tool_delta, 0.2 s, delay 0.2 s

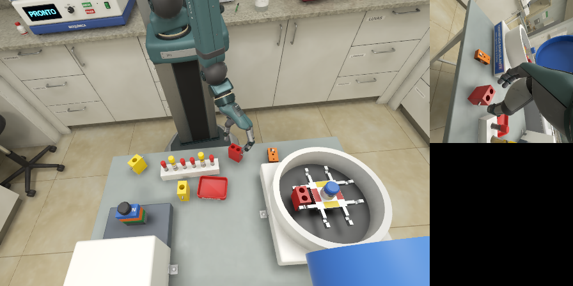R 23 578 428, -21 94 -28, 81 0 -59, 56, tips 15 11 125, 24 82 125, 7 82 125. Base. Camera 669, -7 80 60, 100 8 0

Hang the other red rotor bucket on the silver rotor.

R509500525500499499491t500505500i500495500m500495500 B500500500
